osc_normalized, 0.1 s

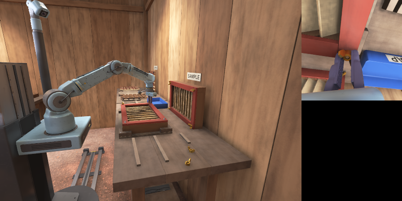R 653 336 92, 0 0 -100, -42 91 0, 15. Base. Camera 403 -864 391, 21 95 -23, 98 -21 0

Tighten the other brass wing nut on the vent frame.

[0.004, -0.001, 0.000, -0.001, 0.000, -0.239, 0.99, 0.000, 0.000, 0.000]
